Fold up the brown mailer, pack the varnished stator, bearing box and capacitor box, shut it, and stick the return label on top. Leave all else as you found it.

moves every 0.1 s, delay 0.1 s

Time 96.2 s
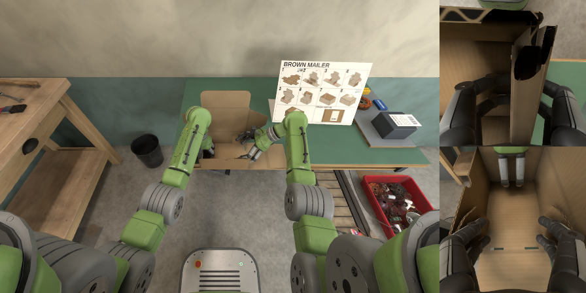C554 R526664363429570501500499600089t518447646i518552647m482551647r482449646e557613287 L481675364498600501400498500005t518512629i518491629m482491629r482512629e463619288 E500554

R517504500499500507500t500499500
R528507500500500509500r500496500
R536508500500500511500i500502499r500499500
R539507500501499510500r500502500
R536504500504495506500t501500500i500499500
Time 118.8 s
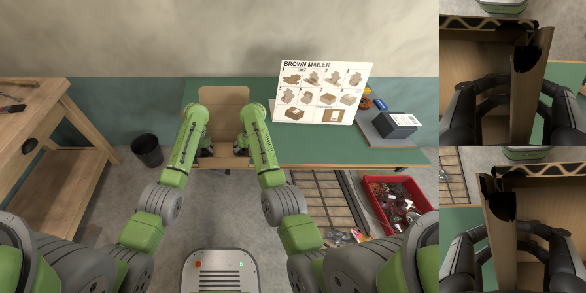C554 R530671361502600500400502500005t519489630i518510630m482510630r482489629e543618285 L478671361498600500400498499005t518512629i518491629m482491629r482511630e462618286 E500554

R494499494 L494499494
L497499497
hold
hold
hold
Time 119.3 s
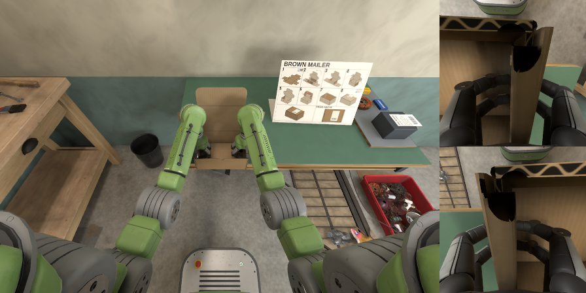C554 R529671360502600500400502500005t519489630i518510630m482510630r482489629e542619285 L477671360498600500400498499005t518512629i518491629m482491629r482511630e461618285 E500554

hold
R500499498
R501499498
R501499498
L501500499
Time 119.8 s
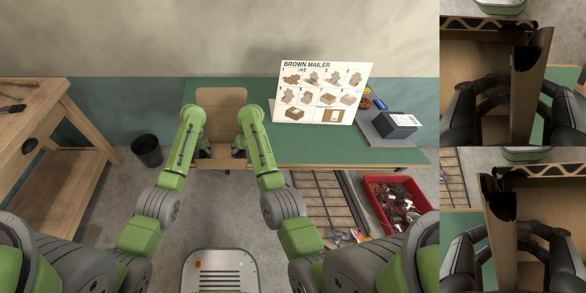C554 R529671360502600500400502500005t519489630i518510630m482510630r482489629e543619285 L477671360498600500400498499005t518512629i518491629m482491629r482511630e461618285 E500554

hold
L500499499
B500498500
B502492500
B504483500
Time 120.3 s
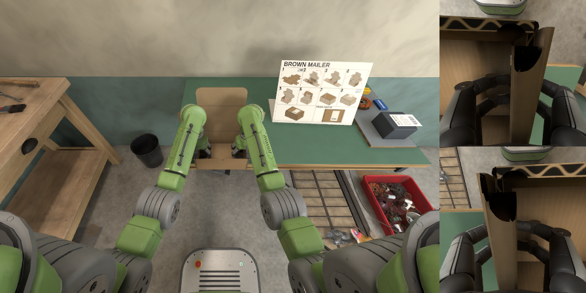C554 R530671360502600500400502500005t519489630i518510630m482510630r482489629e544619285 L477671360498600500400498499005t518512629i518491629m482491629r482511630e462618285 E500554

B506474500
B508465499
B510457499
B511450500
B512444500
